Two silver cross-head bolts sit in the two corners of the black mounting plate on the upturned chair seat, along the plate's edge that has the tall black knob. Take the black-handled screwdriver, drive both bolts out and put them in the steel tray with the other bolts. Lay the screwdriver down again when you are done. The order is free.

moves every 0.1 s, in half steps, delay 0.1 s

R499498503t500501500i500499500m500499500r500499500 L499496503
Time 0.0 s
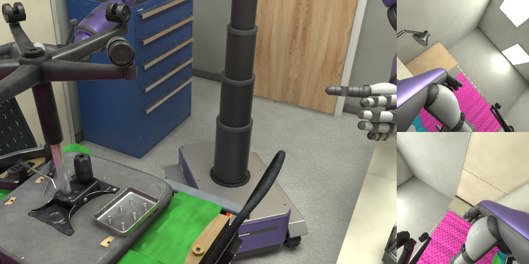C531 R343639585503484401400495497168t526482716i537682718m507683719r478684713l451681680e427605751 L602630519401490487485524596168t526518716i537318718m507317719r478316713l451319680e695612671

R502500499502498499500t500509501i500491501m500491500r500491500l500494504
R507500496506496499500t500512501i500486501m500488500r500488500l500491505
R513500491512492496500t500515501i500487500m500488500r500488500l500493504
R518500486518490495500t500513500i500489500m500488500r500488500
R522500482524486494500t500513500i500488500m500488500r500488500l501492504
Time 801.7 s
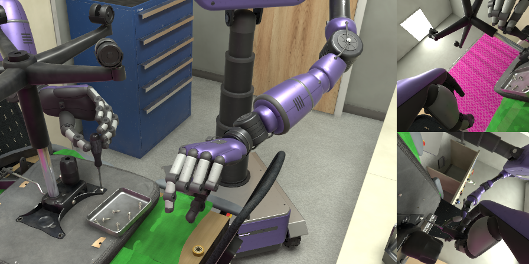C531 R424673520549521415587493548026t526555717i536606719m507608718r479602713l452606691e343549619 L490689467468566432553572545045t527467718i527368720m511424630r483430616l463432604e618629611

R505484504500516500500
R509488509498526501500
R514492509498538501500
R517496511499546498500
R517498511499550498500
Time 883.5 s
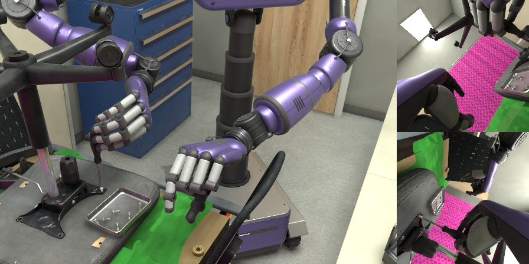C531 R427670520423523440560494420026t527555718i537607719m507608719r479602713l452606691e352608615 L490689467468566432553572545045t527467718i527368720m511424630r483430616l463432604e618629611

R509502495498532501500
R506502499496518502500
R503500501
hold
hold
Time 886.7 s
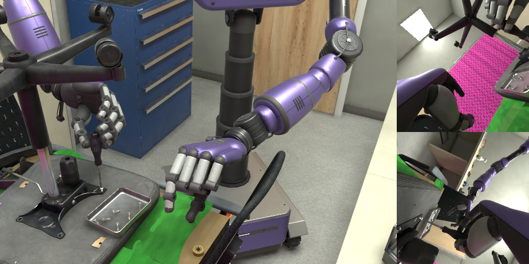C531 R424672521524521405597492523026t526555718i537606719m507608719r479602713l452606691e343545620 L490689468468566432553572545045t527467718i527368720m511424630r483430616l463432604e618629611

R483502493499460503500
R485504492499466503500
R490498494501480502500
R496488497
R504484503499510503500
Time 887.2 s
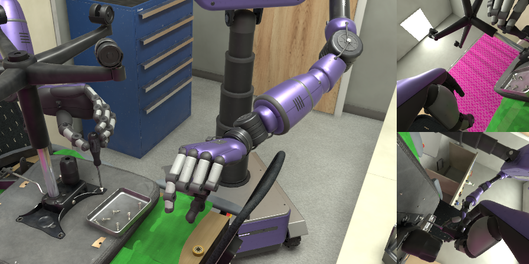C531 R423672520549522416587493549026t526555718i537606719m507608719r479602713l452606691e343548619 L490689467468566432553572545045t527467718i527368720m511424630r483430616l463432604e618629611

R507484505499520503500
R511490508499532503500
R514494509500542500500
R517496511499548498500
R518498513499548498500
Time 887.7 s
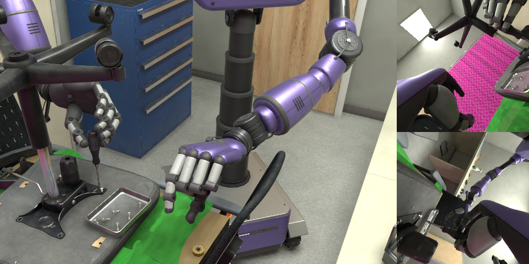C531 R424670519518522404598494518026t526555718i537606719m507608719r479602713l452606691e343542621 L490689467468566432553572545045t527467718i527368720m511424630r483430616l463432604e618629611

R518498513500544500500
R518498508500544500500
R519496506499544498500
R521498505499544498500
R520498503499544498500
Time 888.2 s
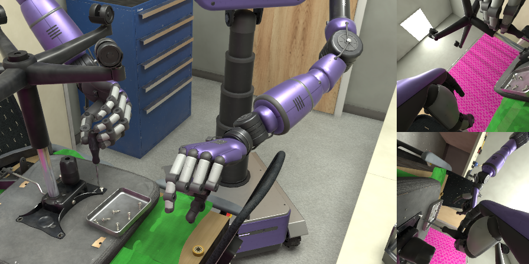C531 R425670520474523406596495472026t526555718i537606719m507608719r479602713l452606691e341554622 L490689467468566432553572545045t527467718i527368720m511424630r483430616l463432604e618629611

R519498501499544498500
R518498500499542498500t504527492i498481493
R517496498497542499500
R514498497497542499500
R513498495497540499500
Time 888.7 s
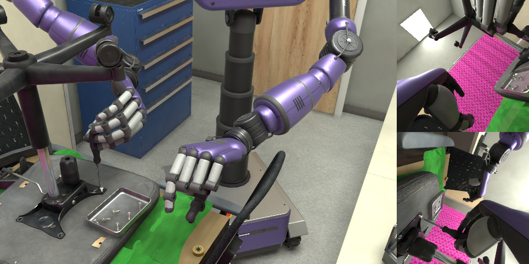C531 R426670520438523426576495435026t527555718i536607719m507607718r479602713l452606691e344588619 L490689468468566432553572545045t527467718i527368720m511424630r483430616l463432604e618629611

R512498493497540499500
R512498493496540500500
R512500493496538502500
R511502494498530501500e569604468
R506502499
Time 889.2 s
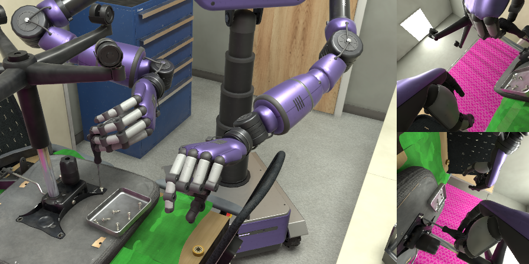C531 R427671520415523452548495413026t527555718i536607719m507607718r479602713l452606691e359621613 L490689467468566432553572545045t527467718i527368720m511424630r483430616l463432604e618629611

hold
hold
hold
hold
R499500503
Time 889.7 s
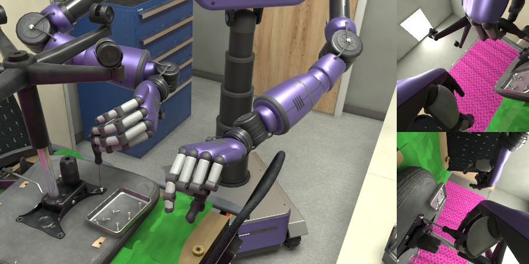C531 R428671520415523452548494412026t527555718i536607719m507607718r479602713l452606691e360622613 L490689467468566432553572545045t527467718i527368720m511424630r483430616l463432604e618629611

R500500504
R500504504
R501506502
hold
R499500503
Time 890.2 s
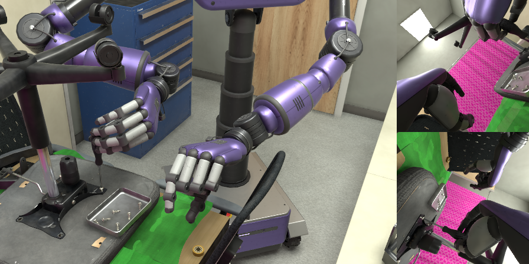C531 R428672520415523452548494412026t526555718i536606719m507607718r479602713l452606691e360623613 L490689467468566432553572545045t527467718i527368720m511424630r483430616l463432604e618629611

hold
hold
R496502505500488500500
R493504508500474500500
R489504513500464500500
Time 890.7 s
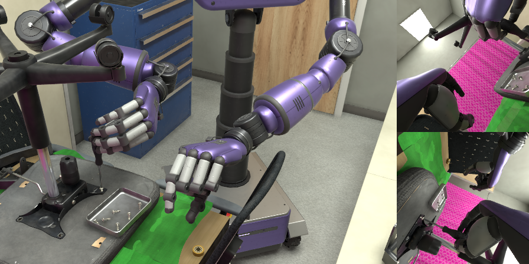C531 R428672520419522445555494417026t526555718i536606719m507608719r479602713l452606691e356616615 L491689467468566432553572545045t527467718i527368720m511424630r483430616l463432604e618629611

R484504513500460500500
R483504511500456500500
R482502509502456499500
R481502510502454499500
R479502507502452499500
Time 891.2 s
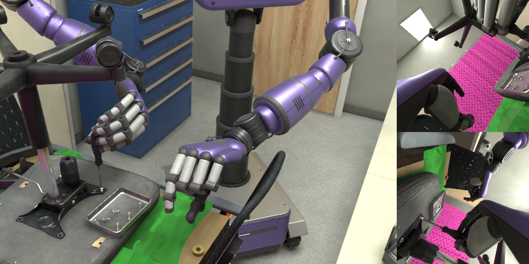C531 R427672521448522417584493445026t526555718i536606719m507608719r479602713l452606691e342580621 L490689467468566432553572545045t527467718i527368720m511424630r483430616l463432604e618629611

R478502505502450499500
R477502503503450501500
R477502503503452501500
R476502502501454502500
R476502497501454502500
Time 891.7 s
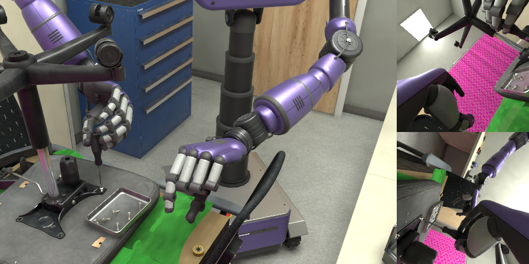C531 R425672521492522403599493491026t526555718i536606719m507608719r479602713l452606691e342550622 L490689467468566432553572545045t527467718i527368720m511424630r483430616l463432604e618629611

R477502494501454502500e509474486
R480502492501456502500
R482502492501456502500
R482502492501458502500
R485502492501464502500
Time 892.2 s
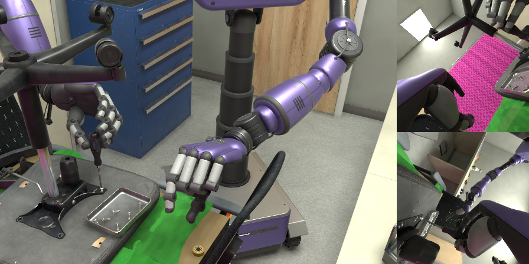C531 R424672520536522409593493535026t526555718i536606719m507608719r479602713l452606691e343545619 L490689468468566432553572545045t527467718i527368720m511424630r483430616l463432604e618629611

R487502493501474502500
R494494497501488502500
R500486500499502503500
R506484503499514503500
R510486506500524500500
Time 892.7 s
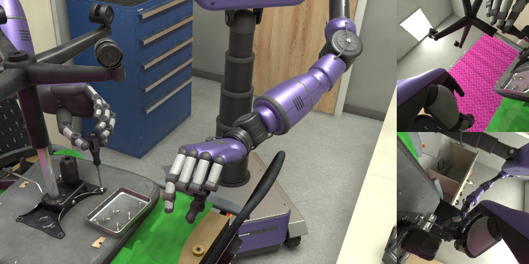C531 R423671519545523414589494545026t526555718i536606719m507607718r479602713l452606691e344544618 L490689467468566432553572545045t527467718i527368720m511424630r483430616l463432604e618629611

R512492510500538500500
R515496510500546500500
R518496513499548498500
R518496513499546498500
R517498511500544500500
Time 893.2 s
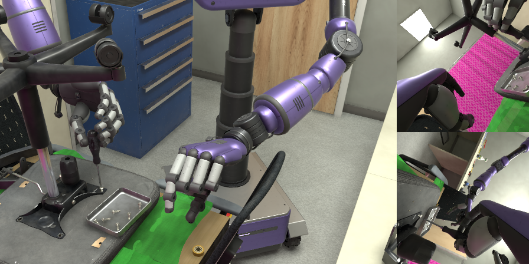C531 R424670520505523403600494504026t527555718i536606719m507607718r479602713l452606691e343542621 L490689467468566432553572545045t527467718i527368720m511424630r483430616l463432604e618629611

R517498507499544498500
R519498506499546498500
R521498505499546498500t502528492m500492497
R518498504499544498500
R516498500499542498500
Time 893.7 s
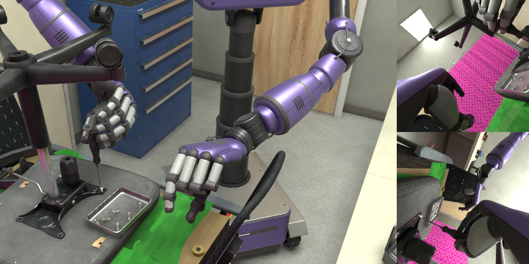C531 R425670520461523411591495459026t526555718i536606719m507607718r479602713l452606691e341563621 L490689467468566432553572545045t527467718i527368720m511424630r483430616l463432604e618629611

R517498498497542499500
R516498496497540499500
R514498497497540499500
R513496495497540499500
R513498495498538501500
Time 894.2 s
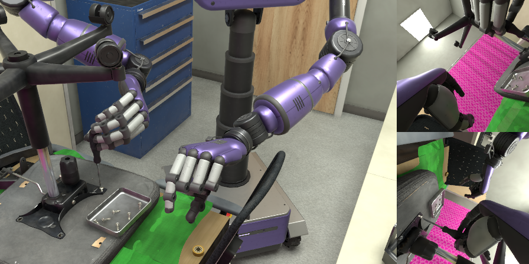C531 R426670520430524433568494427026t526555718i536606719m507607718r479602713l452606691e347599618 L490689467468566432553572545045t527467718i527368720m511424630r483430616l463432604e618629611

R511500494498538501500
R510502493497536499500
R507502496497524499500
R503502501
R500500504496500502500
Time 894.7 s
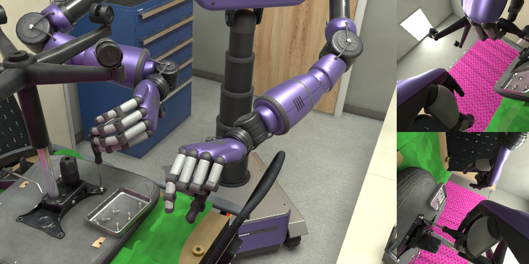C531 R428671520415524454547495412026t526555718i536606719m507607718r479602713l452606691e360624614 L491689467468566432553572545045t527467718i527368720m511424630r483430616l463432604e618629611

hold
hold
R498498501
hold
R499502503
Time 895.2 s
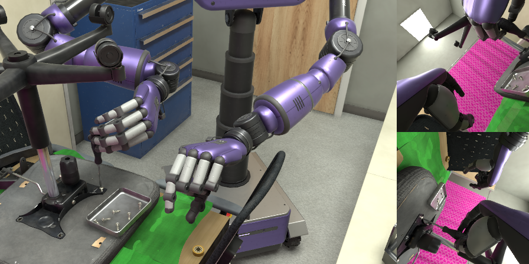C531 R427671520415523453547494412026t526555718i536606719m507607718r479602713l452606691e360624614 L490689467468566432553572545045t527467718i527368720m511424630r483430616l463432604e618629611

R501506502
R501506502
hold
hold
hold
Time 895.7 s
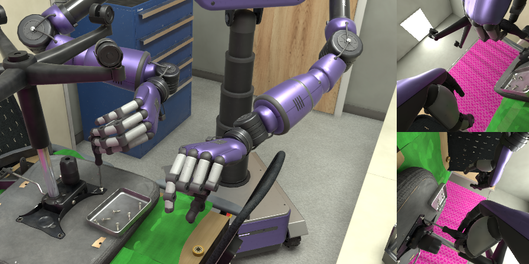C531 R428672520415523453547494412026t526555718i536606719m507608719r479602713l452606691e360624614 L490689467468566432553572545045t527467718i527368720m511424630r483430616l463432604e618629611

R496500505500488500500
R493502508500474500500
R488502511500464500500
R486502512500458500500
R485502510502456499500
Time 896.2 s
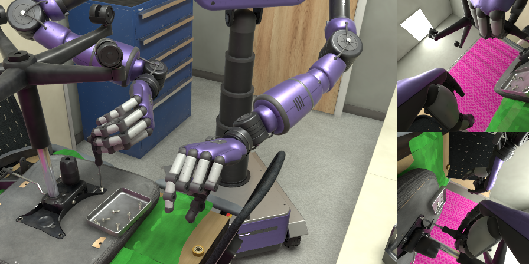C531 R427672520429522434567494426026t525555718i536606719m507608719r479602713l452606691e349604619 L490689467468566432553572545045t527467718i527368720m511424630r483430616l463432604e618629611

R485502510502458499500
R482502509502458499500
R481502508502454499500
R479502507502452499500
R478500505503452501500
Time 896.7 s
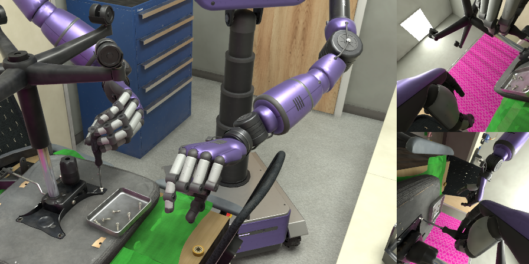C531 R426672520464522410592493461026t525555718i536606719m507608719r479602713l452606691e341566621 L490689467468566432553572545045t527467718i527368720m511424630r483430616l463432604e618629611

R477500503501452502500
R477502499501454502500
R477502499501454502500
R478500496501456502500e508470489
R479502495501456502500e508486485
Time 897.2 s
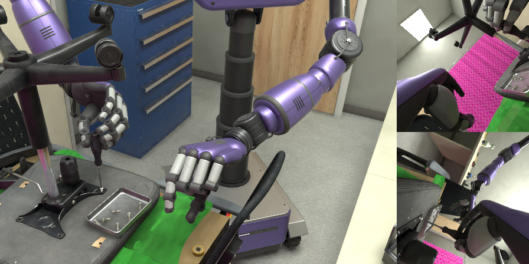C531 R425672521508522403600493507026t525555718i536606719m507608719r479602713l452606691e343545620 L490689468468566432553572545045t527467718i527368720m511424630r483430616l463432604e618629611

R482502492501456502500
R482502492501456502500
R484502491501462502500
R487500493499470503500
R494494497499486503500
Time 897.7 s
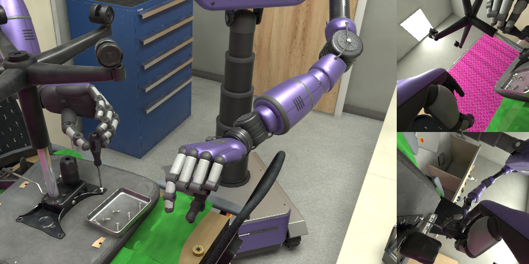C531 R423672520546523414588493546026t525555718i536606719m507608719r479602713l452606691e344546617 L490689468468566432553572545045t527467718i527368720m511424630r483430616l463432604e618629611

R499486498
R505484502499512503500
R507486505501522502500
R512490510500536500500
R515494510497546499500
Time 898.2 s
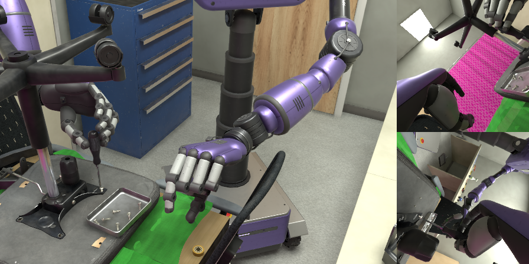C531 R424670519534524409594494533026t525555718i536606719m507608719r479602713l452606691e345541618 L490689467468566432553572545045t527467718i527368720m511424630r483430616l463432604e618629611

R516498514497548499500
R516498514499546498500
R516498509501544497500
R518498508501544497500
R519498506499544498500
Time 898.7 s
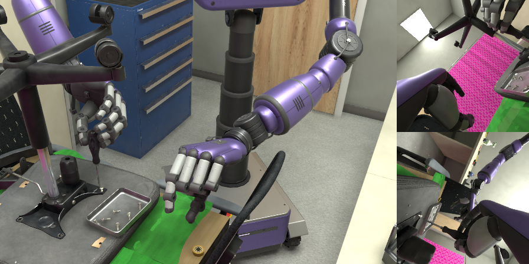C531 R424670519489524403599494487026t525555718i536606719m507608719r479602713l452606691e342546621 L490689467468566432553572545045t527467718i527368720m511424630r483430616l463432604e618629611

R519496506499546498500
R517498502499544498500
R516498500499542498500
R515498499497540499500
R515498499497540499500
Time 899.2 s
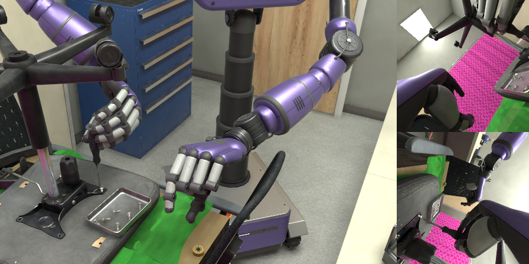C531 R426670520449524417584495446026t526555718i536606719m507608719r479602713l452606691e342574621 L490689467468566432553572545045t527467718i527368720m511424630r483430616l463432604e618629611

R514496497497540499500
R513498495498540501500
R511498494498538501500
R511498494497538499500
R511500494497538499500
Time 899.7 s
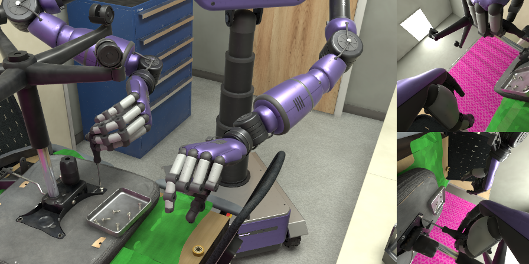C531 R427670520422524442558495419026t525555718i536606719m507608719r479602713l452606691e352611617 L490689467468566432553572545045t527467718i527368720m511424630r483430616l463432604e618629611

R509502495498528501500
R504504500496512502500
R499502503496502502500
hold
hold
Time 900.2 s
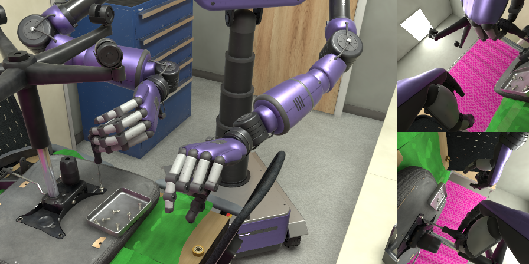C531 R427671520415523453547494412026t525555718i536606719m507608719r479602713l452606691e360624615 L490689468468566432553572545045t527467718i527368720m511424630r483430616l463432604e618629611

hold
hold
R501498502
R503498501
hold
R501498502
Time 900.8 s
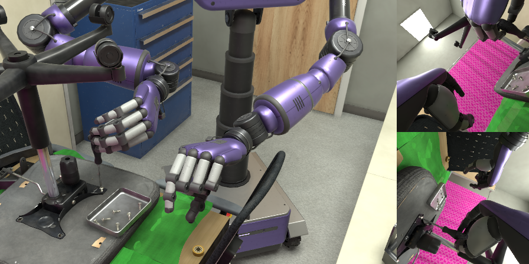C531 R428671519415523453547494412026t525555718i536606719m507608719r479602713l452606691e360625615 L490689467468566432553572545045t527467718i527368720m511424630r483430616l463432604e618629611

hold
hold
R499502503
R499506503
R501506502
Rt504528491i500482494m500492497
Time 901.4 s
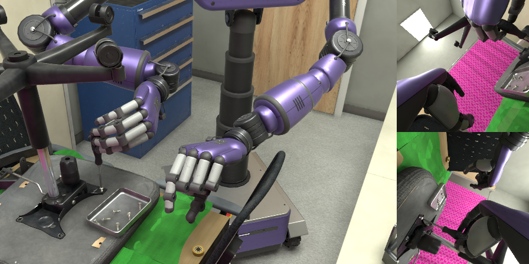C531 R428672519415523453547494412026t525555718i536606719m507608719r479602713l452606691e361625615 L490689467468566432553572545045t527467718i527368720m511424630r483430616l463432604e618629611

hold
hold
hold
R496502505500488500500
R493504508500474500500
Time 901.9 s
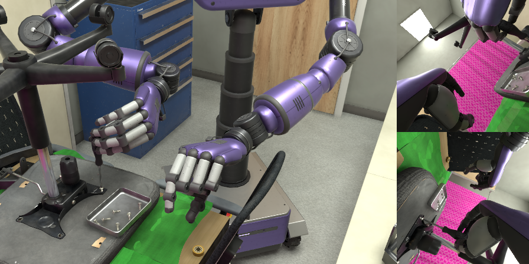C531 R428672519415523452548494413026t526555718i537606719m506608719r479602713l452606691e359623616 L490689467468566432553572545045t527467718i527368720m511424630r483430616l463432604e618629611

R489502513499464498500
R487502514501458497500
R486502512502456499500
R483502511502458499500
R482502509502458499500
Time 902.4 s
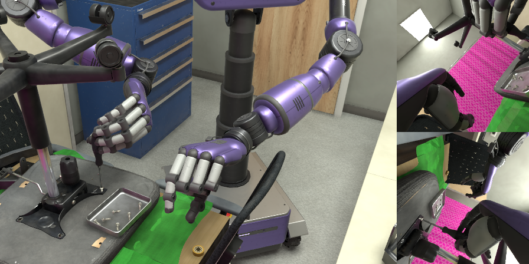C531 R428672520438523425576494435026t525555718i537606719m506608719r479602713l452606691e344589621 L490689467468566432553572545045t527467718i527368720m511424630r483430616l463432604e618629611

R481502508502456499500
R480502506502452499500
R480502504503452501500
R477502503503452501500
R476502502503452501500
